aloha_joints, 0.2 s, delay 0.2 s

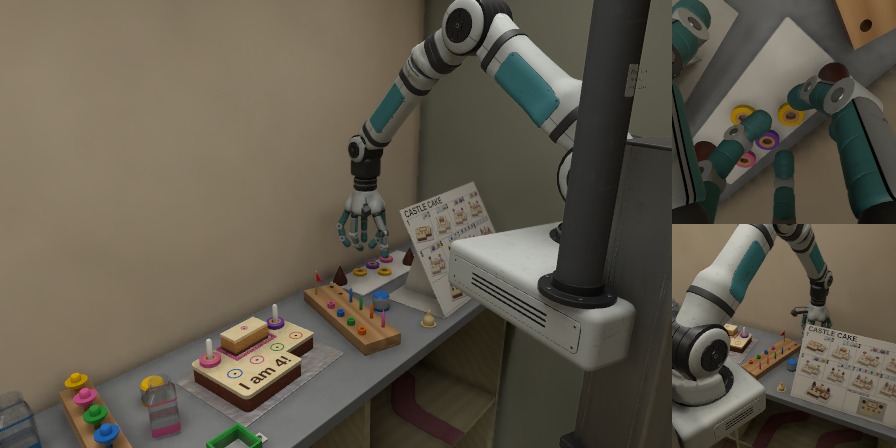R joints -13 43 92 1 45 2, 628 135 992, -1 1 -100, 98 19 -1, 102, tips 0 -83 147, 17 -5 147, 27 37 147, -28 40 147, -17 -6 147. Torso joints 809. Camera -439 674 1441, 87 -37 -31, -40 -92 -1
[-0.227, 0.758, 1.605, 0.011, 0.782, 0.033, 0.65, 0.000, -0.083, 0.147, 0.017, -0.005, 0.147, 0.027, 0.037, 0.147, -0.028, 0.040, 0.147, -0.017, -0.006, 0.147, 0.809]

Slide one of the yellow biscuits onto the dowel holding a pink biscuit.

[-0.102, 0.901, 1.463, 0.003, 0.778, -0.015, 0.65, 0.000, -0.083, 0.147, 0.017, -0.005, 0.147, 0.027, 0.037, 0.146, -0.028, 0.040, 0.147, -0.017, -0.006, 0.147, 0.809]
